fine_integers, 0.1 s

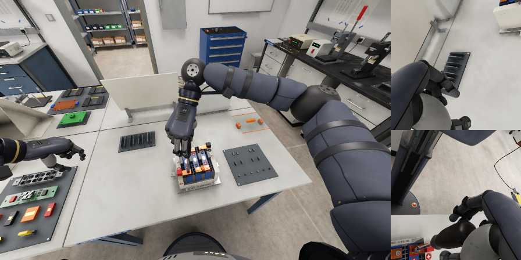R 398 8 304, 0 0 -100, -91 42 0, 44, tips 15 17 124, 24 76 125, 6 76 125, -10 40 66, -22 39 59. L 389 400 243, 0 0 -100, -82 57 0, 19, tips 15 -23 125, 16 -70 125, 6 -43 74, -10 -40 66, -21 -39 59. Base. Camera 129 -5 674, 67 -4 -74, -5 -100 0
39821,847,30434,-16923,26414,38,4441,1474,1699,12439,2407,7634,12539,624,7646,12526,-974,4011,6576,-2151,3904,5930,38921,39958,24318,-14472,27855,-11,1872,1526,-2297,12459,1551,-7022,12541,643,-4316,7380,-981,-3988,6602,-2099,-3917,5939,0,0,0

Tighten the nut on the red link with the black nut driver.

39848,1002,30416,-16904,26431,-15,4439,1481,1692,12439,2406,7637,12537,623,7650,12522,-950,4023,6550,-2101,3955,5946,38957,40059,24270,-14474,27860,-23,1860,1565,-2331,12461,1539,-6991,12539,636,-4368,7386,-987,-3982,6604,-2070,-3920,5943,14,10,2
